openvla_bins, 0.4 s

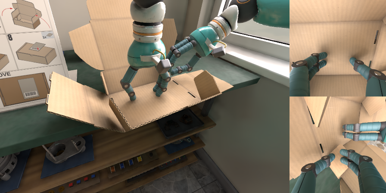R 89 -90 414, -72 60 36, -65 -39 -66, 12, tips 0 -15 146, 12 13 146, -12 13 146. L 3 -11 364, -2 75 66, -92 24 -30, 57, tips 0 39 145, 12 -34 146, -12 -36 147. Base. Head -27 38. Camera 1034, 0 -79 -61

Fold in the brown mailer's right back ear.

130 133 126 128 128 128 29 128 128 128 128 129 128 128 129 128 128 128 128 128 128 128 127 128 126 128 128 126 128 128 128 128 128 128 128 128 128
